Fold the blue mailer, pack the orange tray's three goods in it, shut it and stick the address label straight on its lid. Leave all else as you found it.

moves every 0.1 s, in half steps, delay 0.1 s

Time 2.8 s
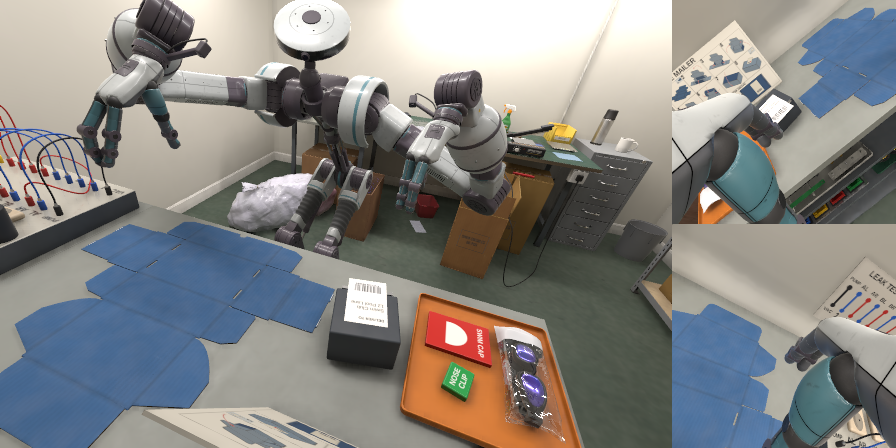C531 R408555405500600501452501412119t521486652i530630654m506630655e351541510 L555573421501600500548499588119t521513652i530370654m506370654e636598486

hold
R500496500 L500496500
R500486500e508514491 L500486500e500488500
R500472502e513518486 L500474500e500478500
R502462502e515506487 L500464500e500466500
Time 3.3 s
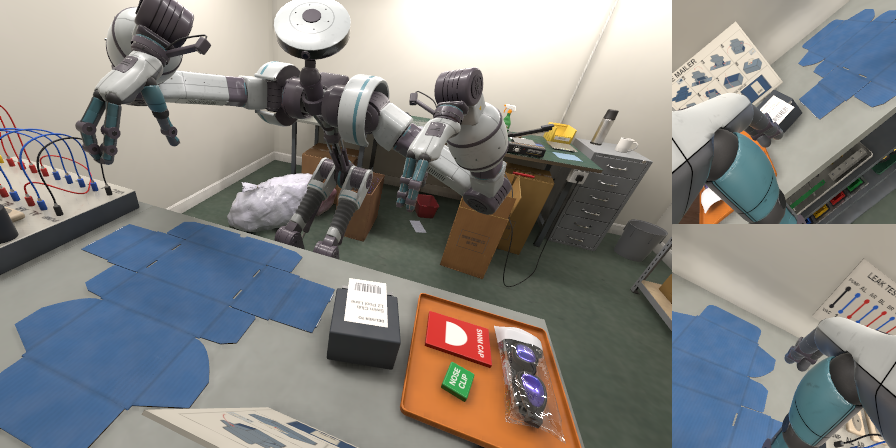C531 R408553405500600501452501412119t521486652i530630654m506630655e351542510 L555571421501600500548499588119t521513652i530370654m506370654e636597486

R502454500500500502500e517494489 L500456502e502458498
R502444500e519486488 L502444502e503448496
R500444500e518480489 L502444500e503448496
R500448500500500500500e516476493 L500448500e502452498
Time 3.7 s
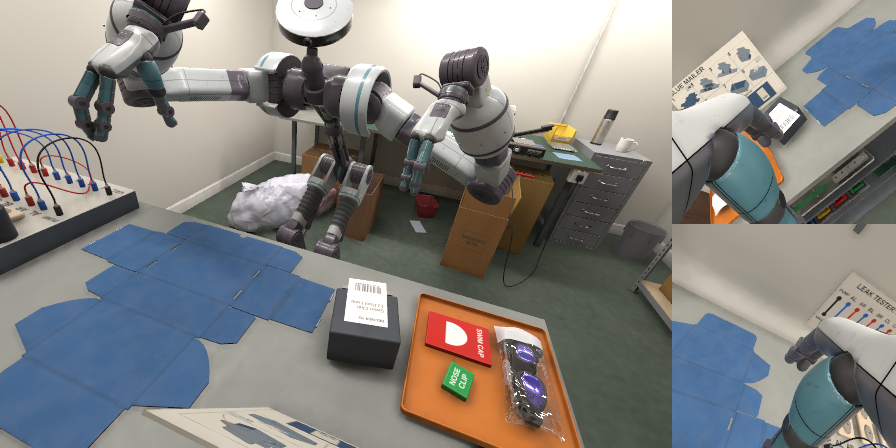C531 R408542405500600500452500412119t521486652i530630654m506630655e355541507 L555561421501600500548500588119t521513652i530370654m506370654e636587485

R498456500e513474497 L500454500498500500500e502456500
R500458500e511474496 L500456500e502458500
R500460500e511474496 L500460500e500462500
R502458500e513472497 L500460500e500460500
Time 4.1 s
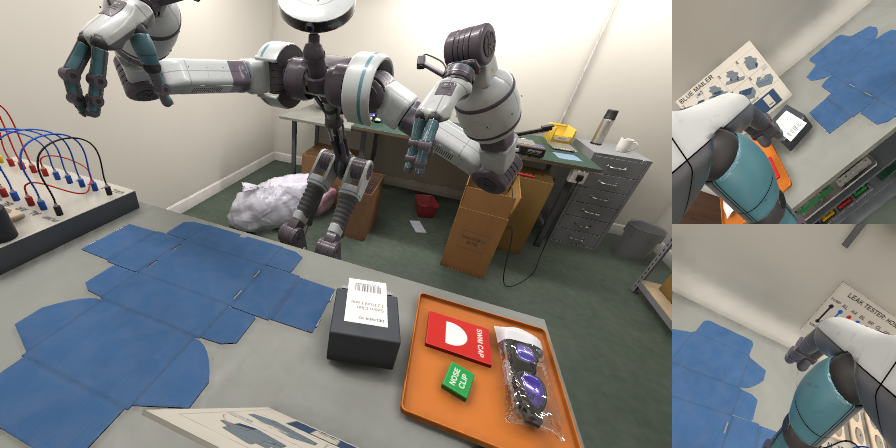C531 R408532405500600500452500412119t521486652i530630654m506630655e358536506 L555551421501600499548500588119t521513652i530370654m506370654e637577485

R500456500e513470497 L500458500e500458500
R500456500e513470498 L500456500e500458500
R500456500e513470498 L500456500e500456500
R500456500e515470497 L500454500e500456500
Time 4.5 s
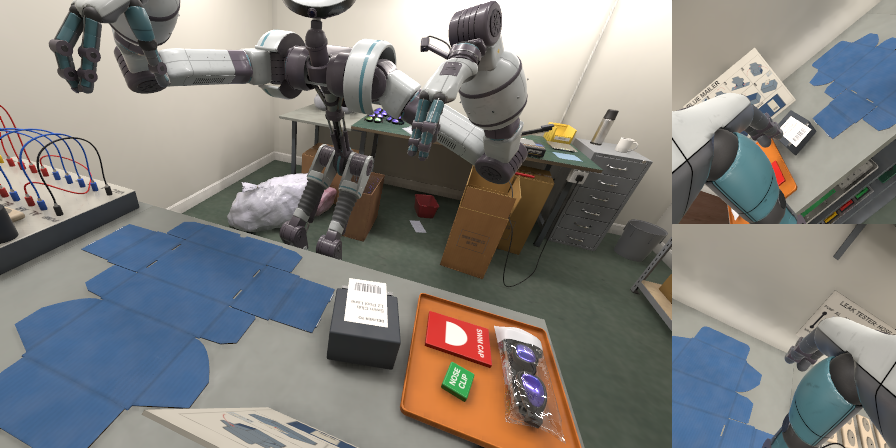C531 R408522405500600500452500412119t521486652i530630654m506630655e361530505 L555541421501600499548500588119t521513652i530370654m506370654e637568485

R500454500e515470497 L500454500e500456500
R500456500e516472499 L500458500e502456502
R500462500e516476499 L500460500e501458504
R500470498e518480500 L500466500e499464506
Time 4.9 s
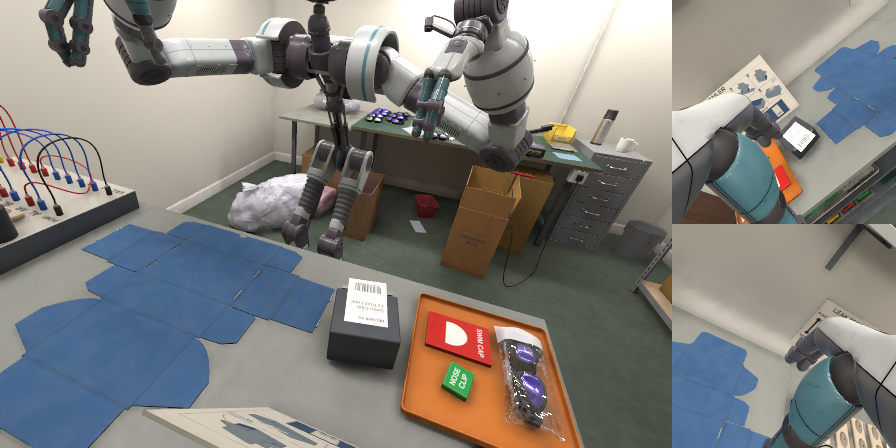C531 R408512405500600500452500412119t521486652i530630654m506630655e365522505 L555531421501600500548500588119t521513652i530370654m506370654e637556485

R500482498e518488502 L500478498e498472510
R498496498e517506497 L498492498502500500500e498484508
R498504498502500500500e513514497
hold
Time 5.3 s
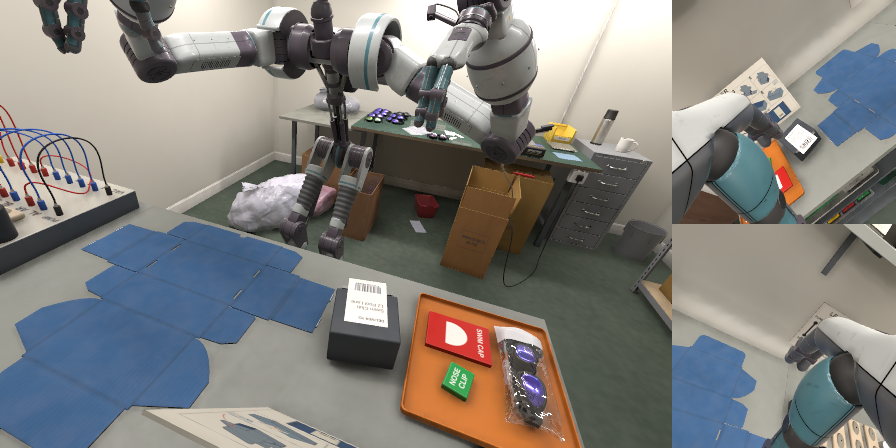C531 R408510405500600501452500412119t521486652i530630654m506630655e368521505 L555528421501600501548499588119t521513652i530370654m506370654e637552486

hold
hold
hold
B504501503
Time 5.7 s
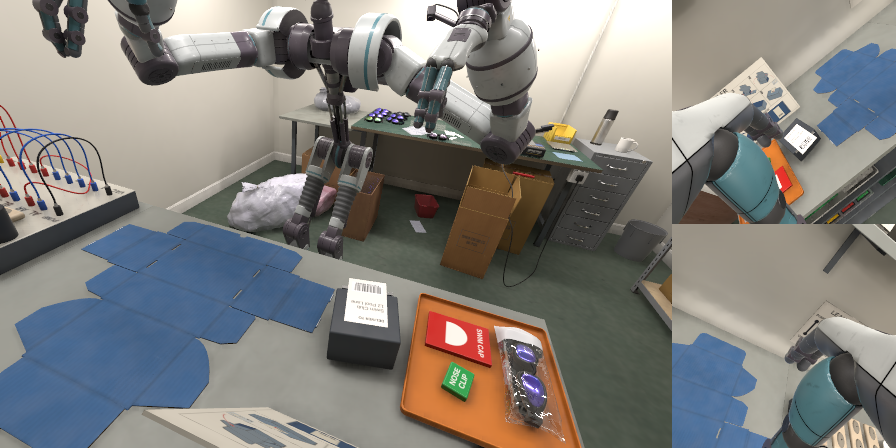C531 R408510405500600501452501412119t521486652i530630654m506630655e369522504 L555528421501600501548499588119t521513652i530370654m506370654e637552486

L500500500 B516502511
B532505522
B545508531
B552509536
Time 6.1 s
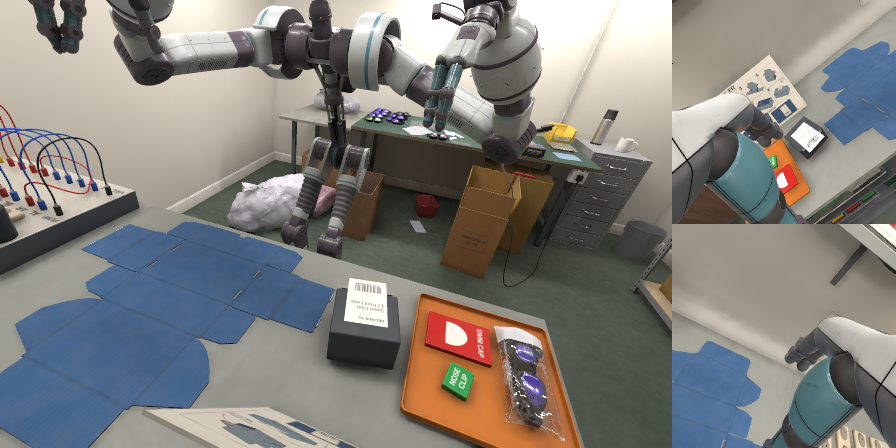C531 R414509390500600500457500410119t521486652i530630654m506630655e369522486 L560528415500600500543500590119t521514652i530370654m506370654e638553483

B552509536
R502498500 B545508531
B532506522
B515503511
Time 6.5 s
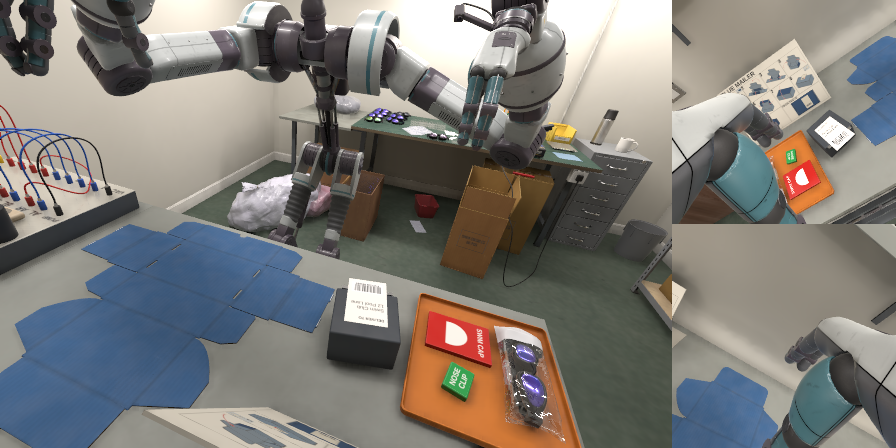C531 R426511361499600502465502406119t521486652i530630654m506630655e373522455 L569529399500600501535499594119t521514652i530370654m506370654e640552477

hold
hold
hold
hold
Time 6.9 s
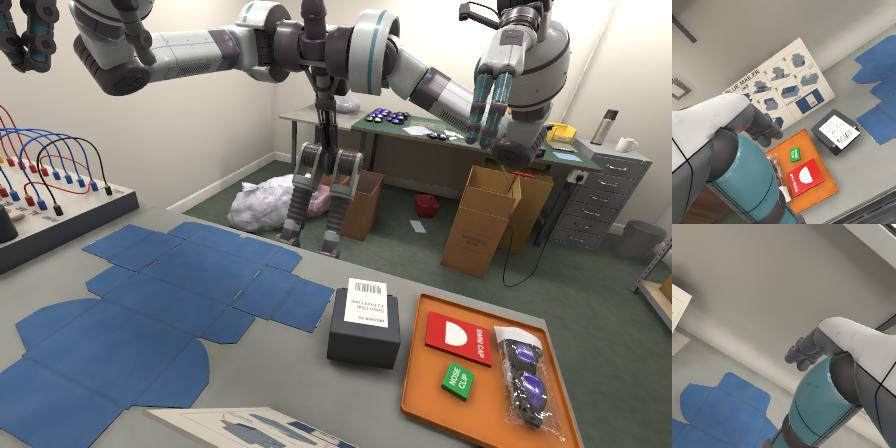C531 R427510362499600501466501406119t521486652i530630654m506630655e373522454 L570528401500600500534500594119t521514652i530370654m506370654e641552477

hold
hold
hold
hold
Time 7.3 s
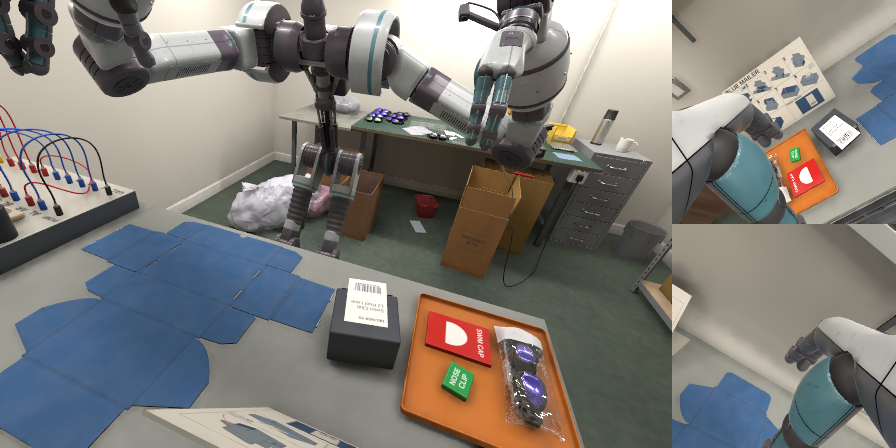C531 R427510361499600501466501406119t521486652i530630654m506630655e373522454 L570528400500600501534499594119t521514652i530370654m506370654e641552477

hold
hold
hold
L499502496
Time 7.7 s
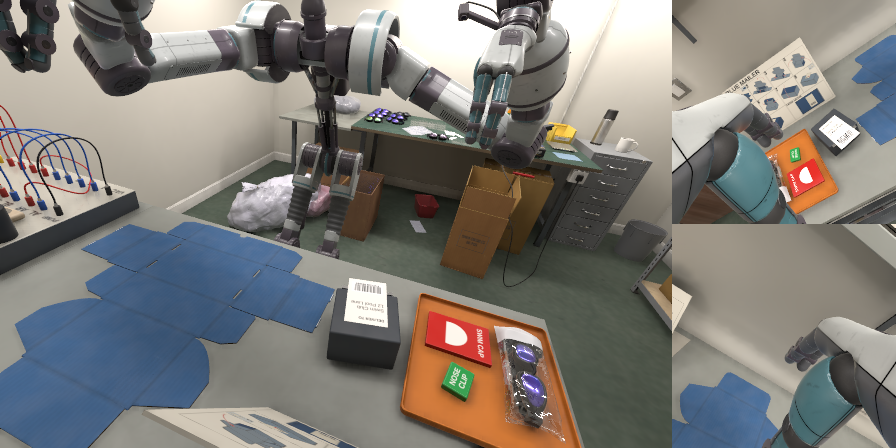C531 R427510362499600501466501406119t521486652i530630654m506630655e373522454 L570528400500600500534499594119t521514652i530370654m506370654e641552477

L495504495502502500500
L493506494502506502500e493506493
L489506492502506502500e492512490
L488510487501508504500e490510490
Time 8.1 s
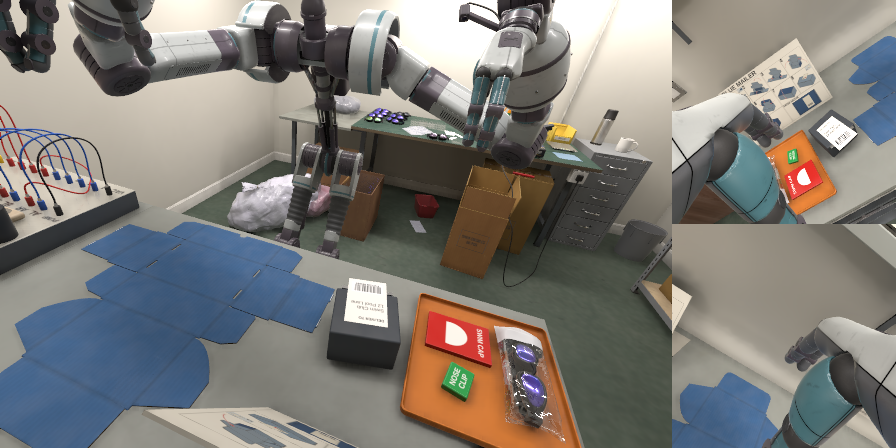C531 R427510362499600501466501406119t521486652i530630654m506630655e373522454 L569529399500600501537499593119t521514652i530370654m506370654e641552477

L485512485503510505500e490508488
L481516484503510505500e489510485
L477514481503512505500e488510481
L474516478503514505500e484512478
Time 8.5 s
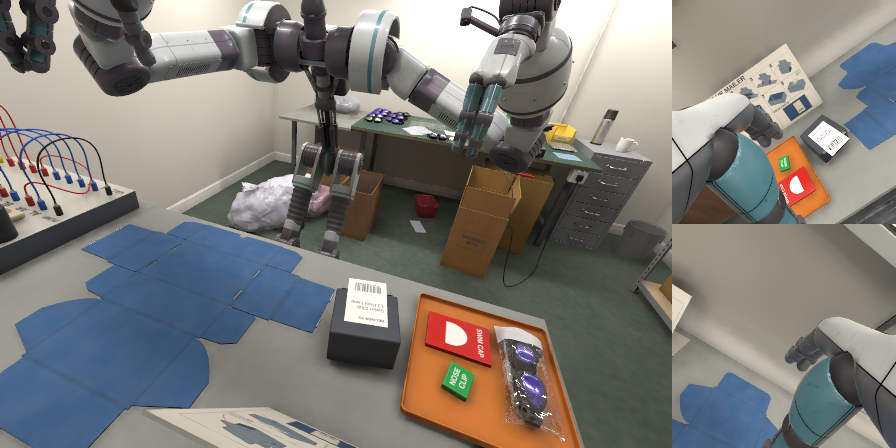C531 R427510361499600501466501406119t521486652i530630654m506630655e373522454 L565532396497600504543498590119t521514652i530370654m506370654e639554474

L470518476503516507500e482514478
L466520475505516507500e480514476
L463522472505518507500e479514471
L459520469502520509500e476514469
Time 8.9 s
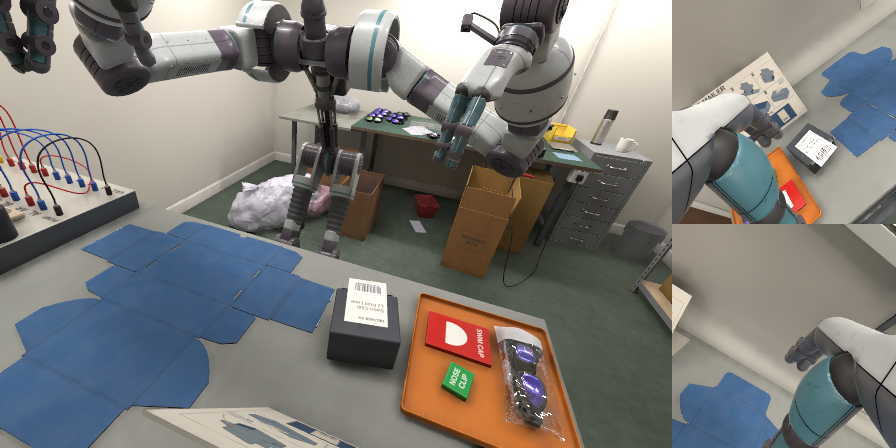C531 R427510362499600501466501406119t521486652i530630654m506630655e373522454 L558536391493599508554497584119t521514652i530370654m506370654e635557469

L455522470502520509500e474516468
L449522469502520509500e472512466
L445524468502522509500e471512463
L441524468502522509500
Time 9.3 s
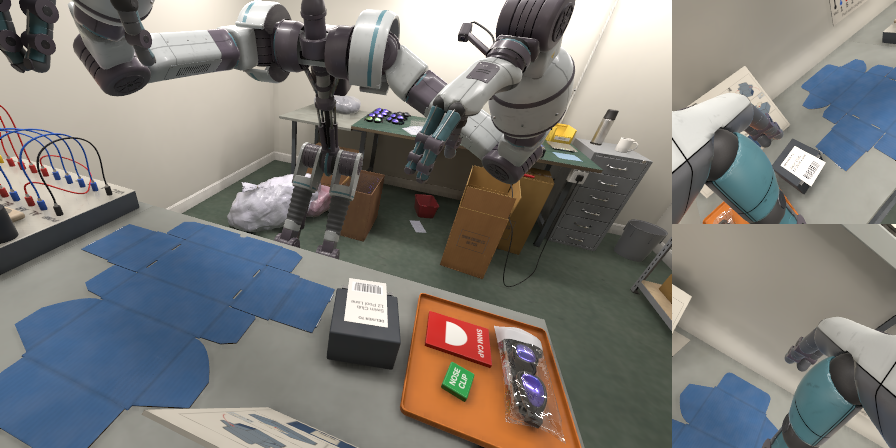C531 R427510362499600501466501406119t521486652i530630654m506630655e373522454 L546541384489599512568499573119t521514652i530370654m506370654e628559460

L439522467500522508500
L435520466500524508500e467506461
L431522468500524510500e468502459
L429522469500524508500e468498459
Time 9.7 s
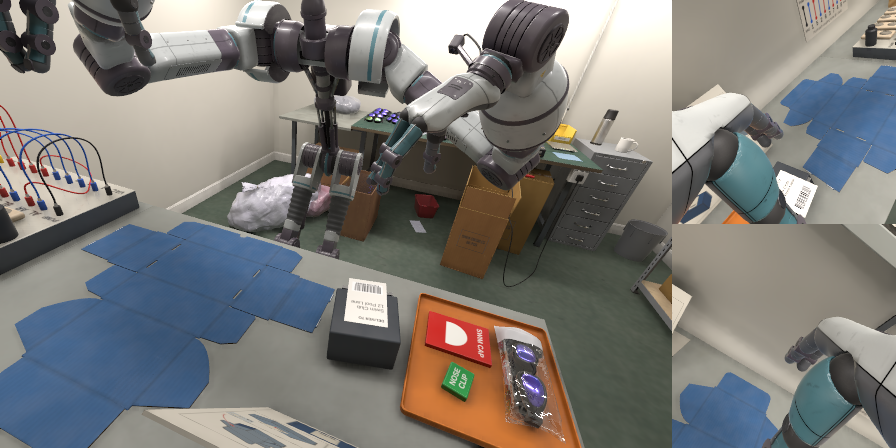C531 R427510361499600501466501406119t521486652i530630654m506630655e373522454 L534545377487598515579501561119t521514652i530370654m506370654e623560453

L428522471498524508500e466498458
L427518469498522508500e464492456
L424520470498522508500e464490456
L424518472496522507500e464486456
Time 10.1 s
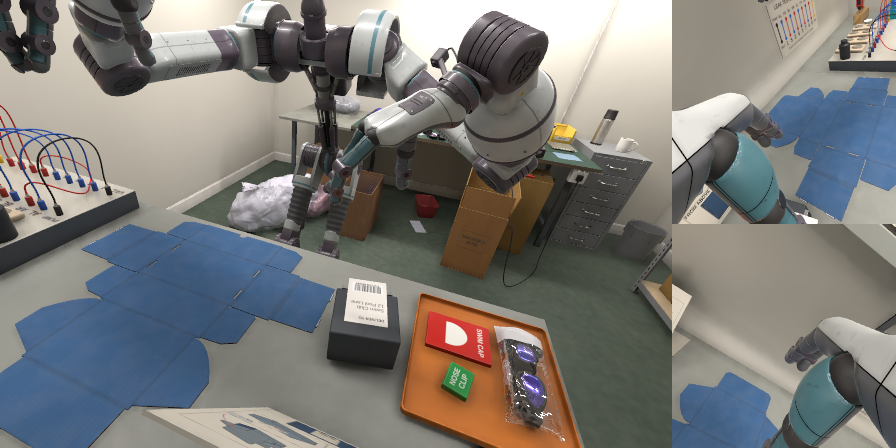C531 R427510362499600501466501406119t521486652i530630654m506630655e373522454 L516550370485597519590506544119t521514652i530370654m506370654e613558440

L426518473497522505500e466482456
L428518475497520504500e466478456
L430516473495518503500e466476458
L431516476495518503500e465474462
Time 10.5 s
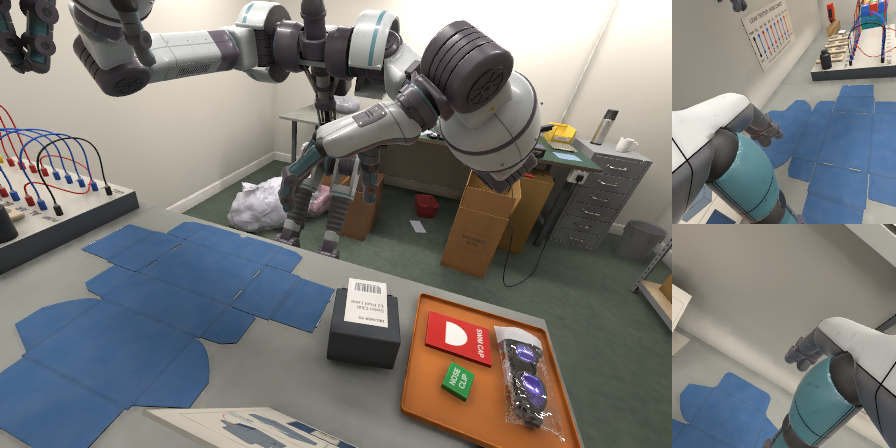C531 R427510361499600501466501406119t521486652i530630654m506630655e373522454 L502553366485597519595508531119t521514652i530370654m506370654e607554432

L435514477493518503500e467470463
L439514477493516503500e469466463
L442516476494514501500e470468465
L448514475492514500500e470464467
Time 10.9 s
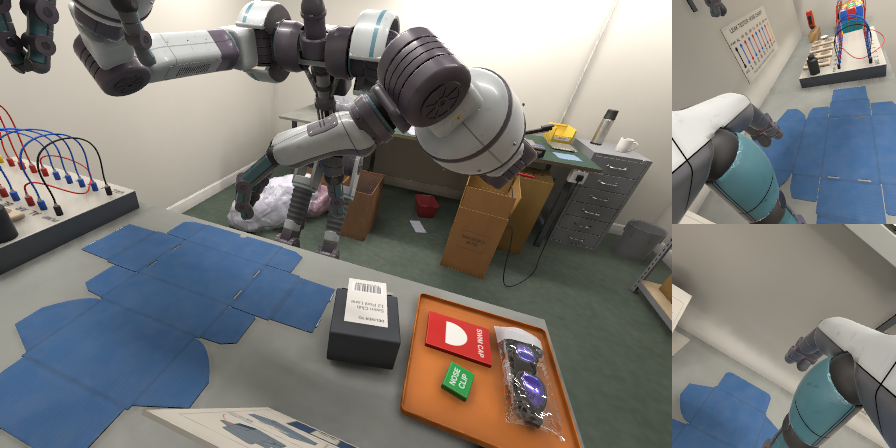C531 R427510362499600501466501406119t521486652i530630654m506630655e373522454 L488556360487598518598510518119t521514652i530370654m506370654e599548424

L454512476492512498500e473464470
L458510477492510498500e473462472
L462512476492510498500e475464474
L466508475492510498500e476460477
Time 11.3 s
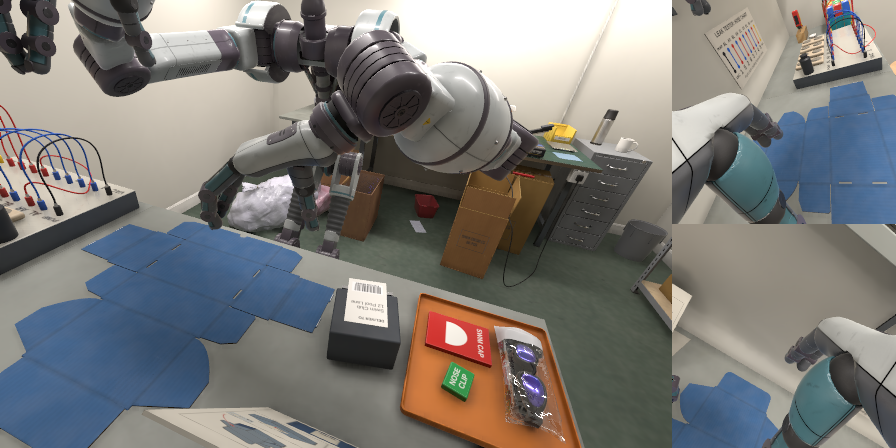C531 R427510362499600501466501406119t521486652i530630654m506630655e373522454 L478559355490599514599509508119t521514652i530370654m506370654e593540417

L472510476493508496500e478464479
L477506475490508498500e481464482
L480506476491506496500e483466484
L484506476493504496500e485466485
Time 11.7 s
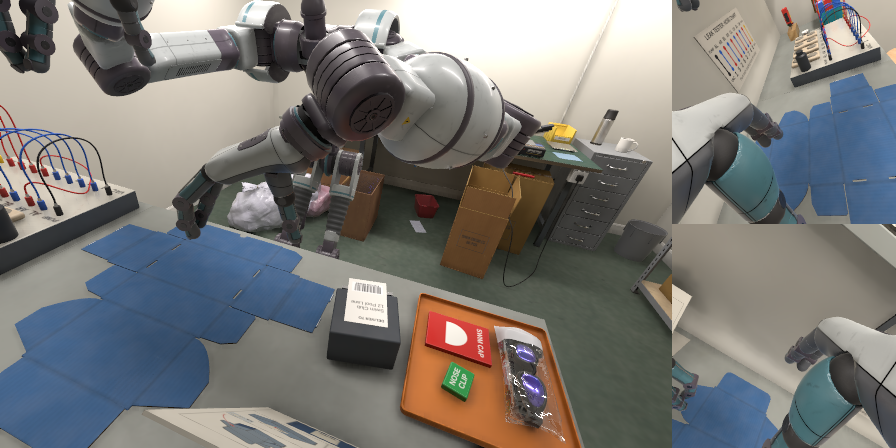C531 R427510361499600501466501406119t521486652i530630654m506630655e373522454 L472561350493599509600507501119t521514652i530370654m506370654e587532412

L486504479493504496500e486468487
L490504480493504496500e488472489
L492500480492504498500e489474492
L495502483495504497500e491478494
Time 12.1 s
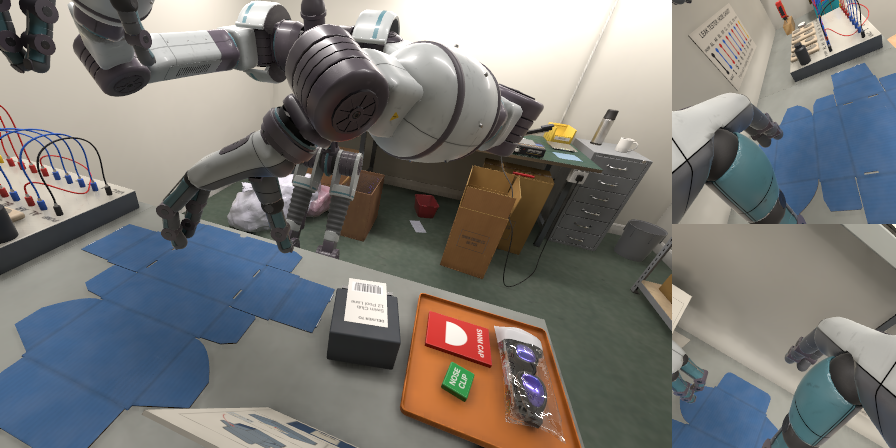C531 R427510361499600501466501406119t521486652i530630654m506630655e373522454 L470562345496600504600504497119t521514652i530370654m506370654e584525409

L497500485496502497500e491480494
L498500487496502497500e493482494
L498500489496500499500e498486498
L499500494496500499500
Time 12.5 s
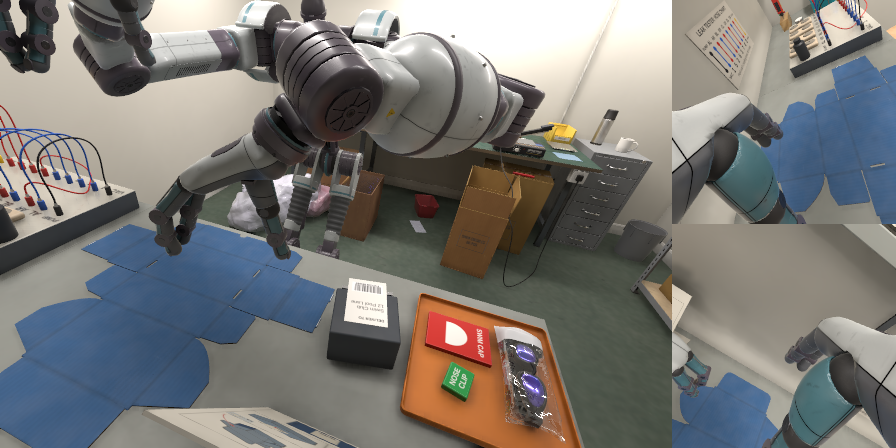C531 R427510361499600501466501406119t521486652i530630654m506630655e373522454 L469562341498600501600502495119t521514652i530370654m506370654e582521407

hold
hold
L500500500
hold
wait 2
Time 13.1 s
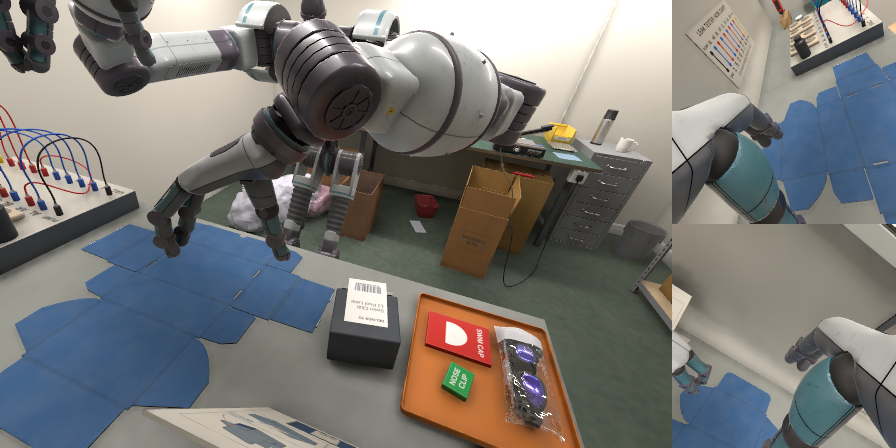C531 R427510361499600501466501406119t521486652i530630654m506630655e373522454 L469562341498600500600502495119t521514652i530370654m506370654e582520407

R500504500500498500500
R498510500504492503500
R494522499505482505500e481498512
R492536500507470506500e469492520
R487548502511462506500e460492526 L498500500
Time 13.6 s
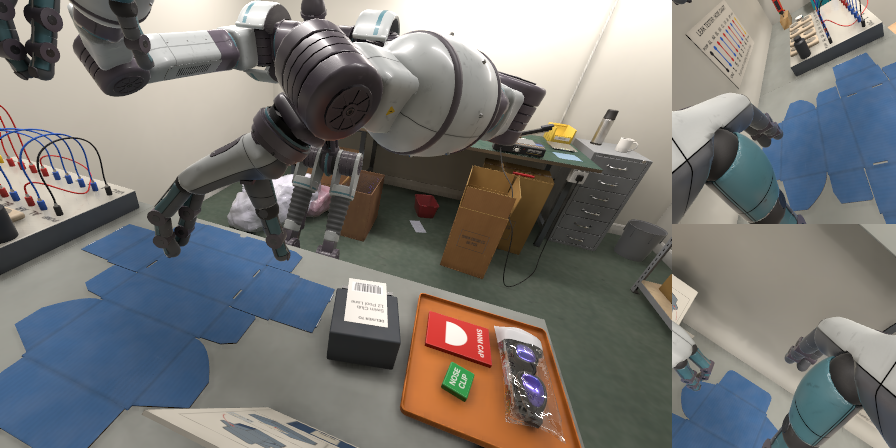C531 R427513361497600504475503403119t521486652i530630654m506630655e370522456 L469562341498600500600502495119t521514652i530370654m506370654e582520407

R483558505513456507500e457494532
R476568507511450506500e449496539
R471572510512446502500e444494546
R466580516511444498500e441494551
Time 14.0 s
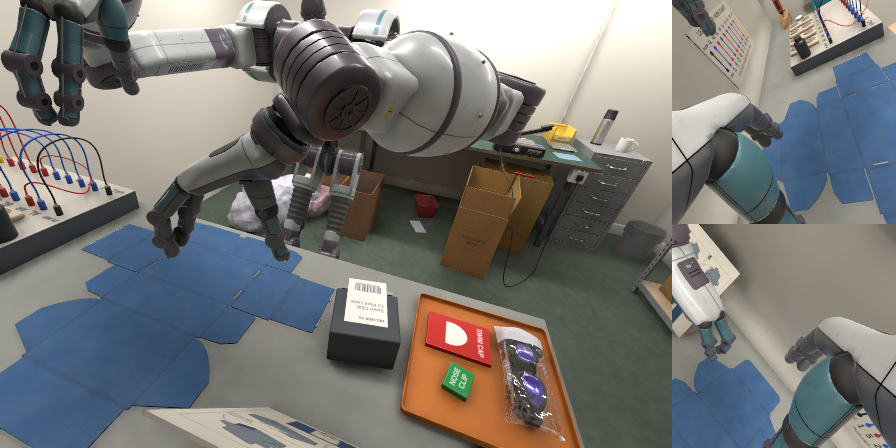C531 R423526363488599510509511401119t521486652i530630654m506630655e360520464 L469562341498600500600502495119t521514652i530370654m506370654e582520407

R462578517507444493500e440492555
R457576520504448491500e441494557
R453572521502454488500e443494560
R453566521498460487500e447492559
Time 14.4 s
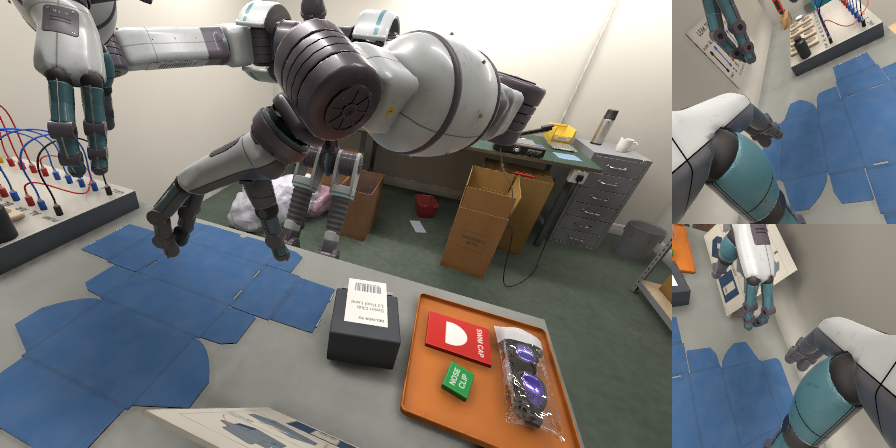C531 R416541366487599511543515411119t521486652i530630654m506630655e351519472 L469562341498600500600502495119t521514652i530370654m506370654e582520407

R453558519495466485500e453494558
R456550517493472484500e458496555
R458542514493478486500e466496548
R463536511492486488500e471498541
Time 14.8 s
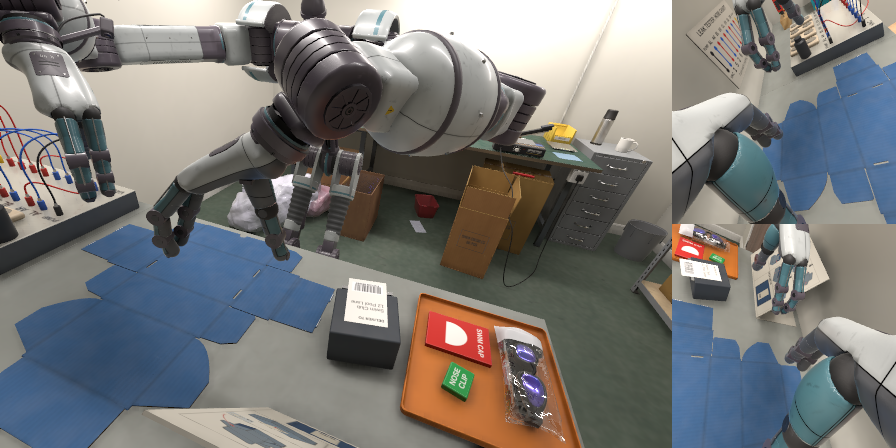C531 R406554371495600504567507426119t521486652i530630654m506630655e339517486 L469562341498600500600502495119t521514652i530370654m506370654e582520407

R470522506494492491500e479496531
R481516504497494495500e488500518
Re497500505
hold
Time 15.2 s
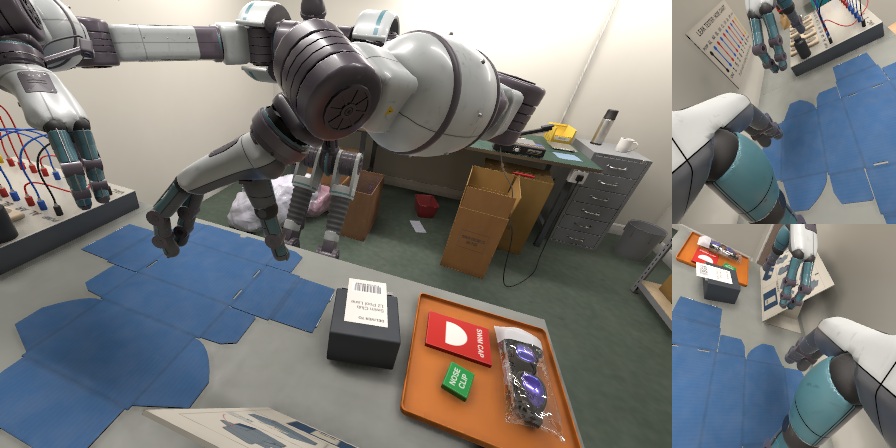C531 R401559372500600500572500431119t521486652i530630654m506630655e337516490 L469562341498600500600502495119t521514652i530370654m506370654e582520407

hold
hold
hold
Lm500502500
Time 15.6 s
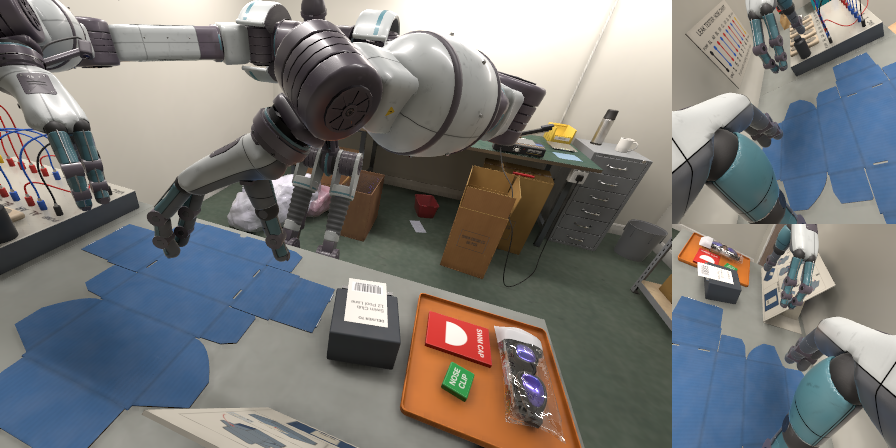C531 R401559372500600500572500431119t521486652i530630654m506630655e337516490 L469562341498600500600502495119t521514652i530370654m506370654e582520407

Li497500500m500524498
Li494500500m500554482
Li493500499m502567454
Li495500499m503549448
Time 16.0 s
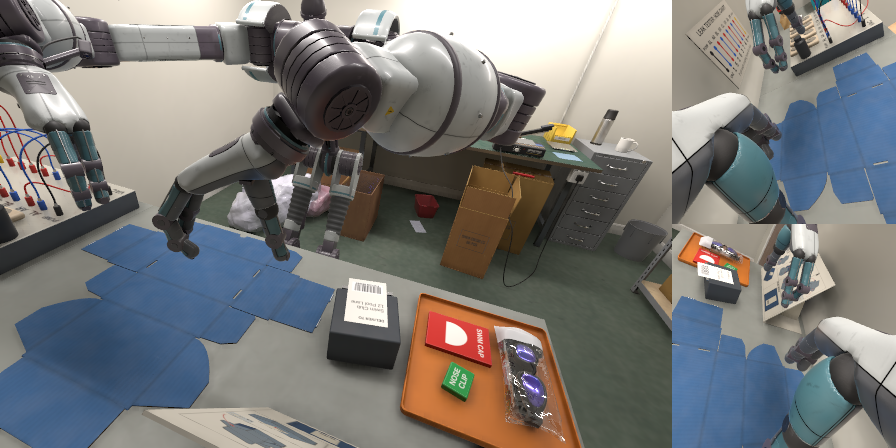C531 R401559372500600500572500431119t521486652i530630654m506630655e337516490 L469562341498600500600502495102t521514652i526371653m505411645e582520407

Lm502522462
hold
Lm500502492
Lm500500494
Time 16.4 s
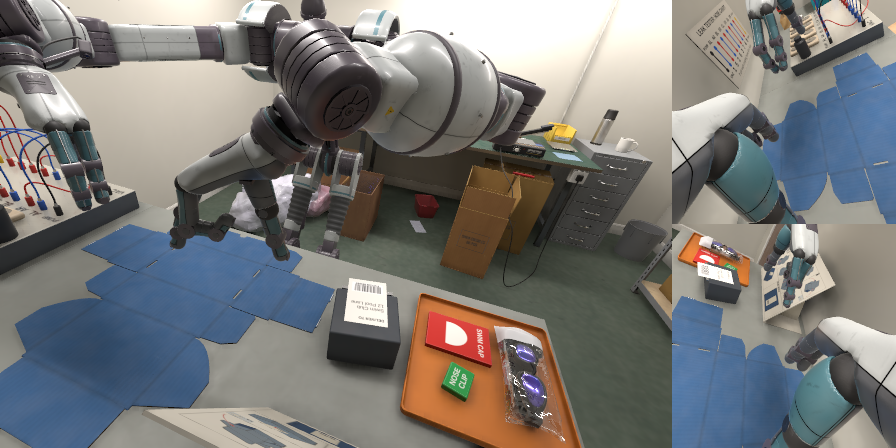C531 R401559372500600500572500431119t521486652i530630654m506630655e337516490 L469562341498600500600502495085t521514652i522371653m508446597e582520407

hold
hold
R498506498 L498506498i499502501
R498538481t500503501i500497501m500496500 L489540483t500496501i499511502
